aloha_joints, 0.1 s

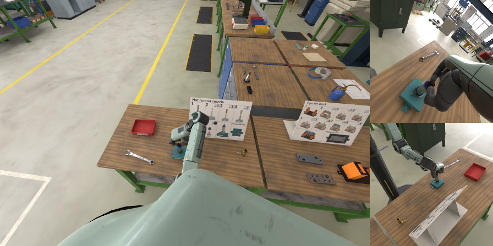R joints 76 24 79 38 -109 -94, 310 -449 121, 0 0 -100, 88 48 0, 8, tips 22 36 128, 24 72 131, 8 54 76, -13 51 67. Torso joints 812. Base. Head -62 52. Camera 66 -67 926, 29 -54 -79, -88 -47 0
[1.323, 0.421, 1.375, 0.661, -1.907, -1.636, 0.07, 0.022, 0.036, 0.128, 0.024, 0.072, 0.131, 0.008, 0.054, 0.076, -0.013, 0.051, 0.067, 0.812, 0.000, 0.000, 0.000, -1.083, 0.906]

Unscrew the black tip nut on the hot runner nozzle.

[1.349, 0.307, 1.550, 0.653, -1.747, -1.322, 0.14, 0.022, 0.029, 0.130, 0.023, 0.080, 0.131, 0.008, 0.053, 0.079, -0.013, 0.050, 0.069, 0.812, 0.000, 0.000, 0.000, -1.082, 0.906]
